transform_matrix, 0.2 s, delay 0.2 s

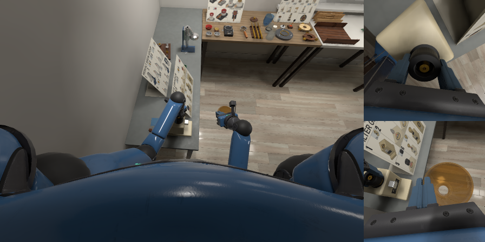R 450 -209 310, 68 19 -71, 27 -96 0, 4. L 480 24 196, 0 0 -100, 65 -76 0, 58. Base. Camera 90 0 988, 42 0 -91, 1 -100 0
right matrix: 0.681 0.269 0.681 0.450 0.187 -0.963 0.193 -0.209 0.708 -0.004 -0.706 0.310; gripper: 0.004
left matrix: 0.758 0.652 0.001 0.480 0.652 -0.758 0.002 0.024 0.002 -0.001 -1.000 0.196; gripper: 0.058
base: 0.000 0.000 0.000

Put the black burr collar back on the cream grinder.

right matrix: 0.681 0.269 0.681 0.451 0.188 -0.963 0.192 -0.209 0.708 -0.002 -0.706 0.310
left matrix: 0.758 0.652 0.001 0.480 0.652 -0.758 0.001 0.024 0.002 0.000 -1.000 0.195; gripper: 0.072
